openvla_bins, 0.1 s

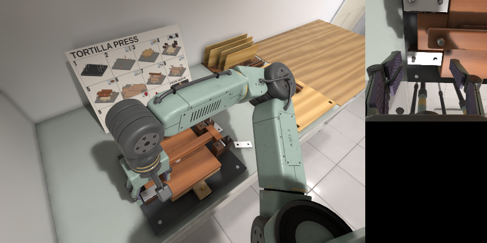R -79 166 458, -3 64 77, 81 -43 39, 76. Base. Camera 1444, 3 -63 -78

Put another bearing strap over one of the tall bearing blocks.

136 114 127 128 119 118 162 128 128 128
